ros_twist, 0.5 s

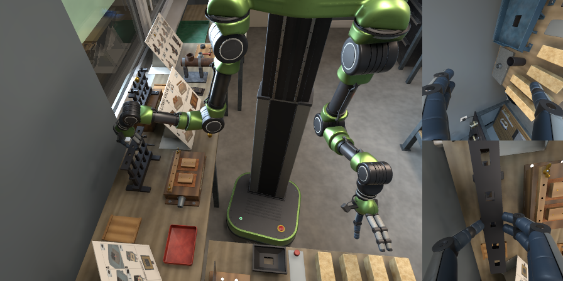R 270 -648 233, -1 3 -100, -15 99 3, 29, tips 0 -23 144, 12 23 147, -12 23 146. L 470 357 275, 78 28 -56, -50 -27 -83, 126, tips 0 75 145, 12 -74 147, -12 -74 147. Base. Camera 915 0 1214, -60 -23 -77, -29 96 -6

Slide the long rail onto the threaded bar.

right_twist: {linear: {x: 0.002, y: -0.002, z: -0.050}, angular: {x: 0.01, y: 0.00, z: 0.00}}
right_gripper: {position: 0.015}
right_thumb: {thumb_x: 0.000, thumb_y: 0.000, thumb_z: 0.000}
right_index: {index_x: 0.000, index_y: 0.000, index_z: 0.000}
right_middle: {middle_x: 0.000, middle_y: 0.000, middle_z: 0.000}
left_twist: {linear: {x: -0.001, y: 0.000, z: 0.000}, angular: {x: 0.00, y: 0.00, z: 0.00}}
left_gripper: {position: 0.126}
left_thumb: {thumb_x: 0.000, thumb_y: 0.000, thumb_z: 0.000}
left_index: {index_x: 0.000, index_y: 0.000, index_z: 0.000}
left_middle: {middle_x: 0.000, middle_y: 0.000, middle_z: 0.000}
cmd_vel: {linear: {x: 0.000, y: 0.000}, angular: {z: 0.000}}
